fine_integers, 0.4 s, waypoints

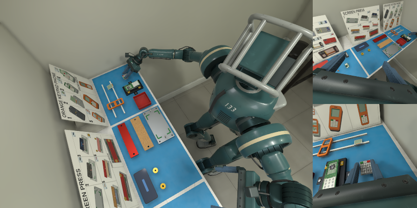R 549 -521 35, 78 19 -60, 24 -97 0, 33. L 280 321 332, 71 -34 -62, -49 -87 -8, 110. Base. Camera 430 344 988, -4 -51 -86, -97 22 -9
54948,-52103,3533,-26959,-3315,-13528,3259,28015,32121,33170,25923,-7386,12907,11000,0,0,0

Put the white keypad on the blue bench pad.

55016,-52142,2630,-26981,-3306,-13539,2271,28002,32145,33171,25926,-7383,12906,11000,-5,-21,-1
